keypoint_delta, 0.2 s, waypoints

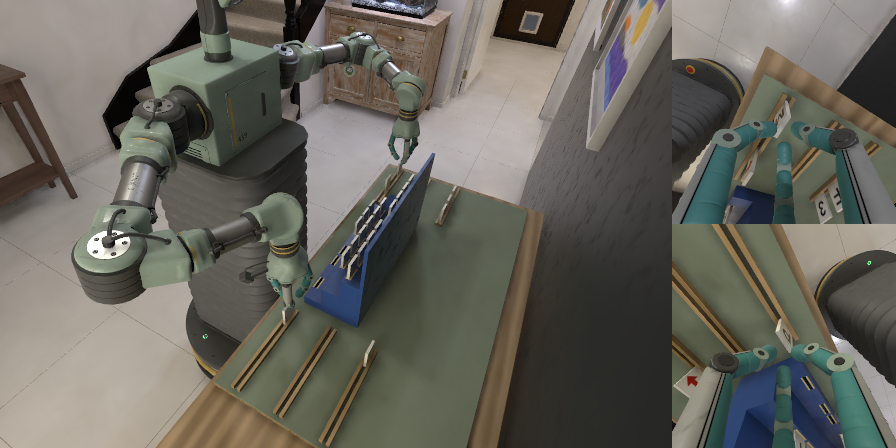R -70 705 533, 5 100 -2, -2 2 100, 20, tips 0 -18 146, 16 9 147, -15 8 146. L 266 715 1153, 5 100 -3, 85 -3 52, 20, tips 0 18 146, 15 -9 146, -15 -9 146. Base. Camera 804, 3 67 74, 100 -4 0

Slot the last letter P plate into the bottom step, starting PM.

R495509490501500500501500500t500500500i500500500m500499499 L501501500t500499500i500501500m500500500 B500500500
